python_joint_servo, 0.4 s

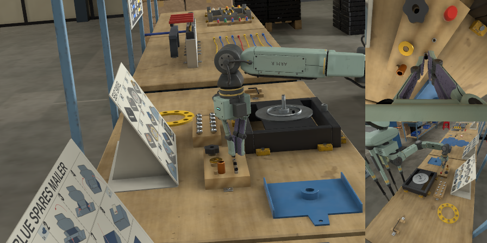R joints -73 100 86 87 80 95 47, 718 272 71, 0 0 -100, -88 -47 0, 8. Torso joints 618. Base. Camera 797 1758 614, 4 -96 -29, -100 -1 -9
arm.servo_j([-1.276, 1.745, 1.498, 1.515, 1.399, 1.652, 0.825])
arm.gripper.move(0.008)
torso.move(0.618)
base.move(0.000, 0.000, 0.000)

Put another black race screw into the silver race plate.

arm.servo_j([-1.317, 1.793, 1.411, 1.709, 1.328, 1.691, 0.854])
arm.gripper.move(0.000)
